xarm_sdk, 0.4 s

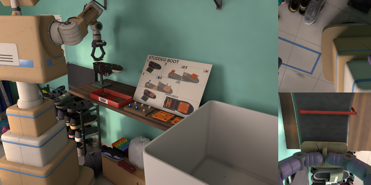R 510 -184 940, 0 0 -100, -89 45 0, 2, tips 0 -10 129, 0 8 130. L 272 219 726, 0 0 -100, 0 -100 0, 126, tips 0 75 146, 0 -74 147. Base. Camera -911 -860 1269, 91 24 -35, 25 -97 0
right.set_servo_cartesian([509.5, -184.0, 940.3, -179.8, 0.0, -116.6])
right.set_gripper_position(16)
right.move_thumb(0.0, -10.5, 129.1)
right.move_index(0.0, 8.5, 129.9)
left.set_servo_cartesian([272.2, 218.9, 726.5, 180.0, 0.1, 0.0])
left.set_gripper_position(850)
left.move_thumb(0.0, 74.6, 146.0)
left.move_index(0.0, -74.1, 146.5)
base.move(0.0, 0.0, 0.0)

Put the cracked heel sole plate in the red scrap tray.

right.set_servo_cartesian([509.3, -184.0, 946.1, -179.8, 0.0, -116.5])
right.set_gripper_position(0)
right.move_thumb(0.0, -8.7, 127.6)
right.move_index(0.0, 5.0, 128.3)
left.set_servo_cartesian([272.3, 219.0, 726.4, 180.0, 0.1, 0.0])
base.move(-0.1, 0.1, 0.0)
